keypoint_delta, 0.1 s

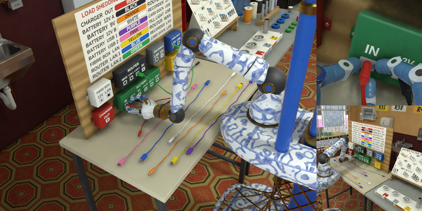R -204 914 1236, -86 11 51, 52 22 83, 22, tips 0 -21 146, 15 9 145, -15 9 145. Base. Camera 975, -5 60 80, 100 8 0

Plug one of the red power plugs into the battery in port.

R502500499493498490506503510t500497501i508504503m494503502 B500500500
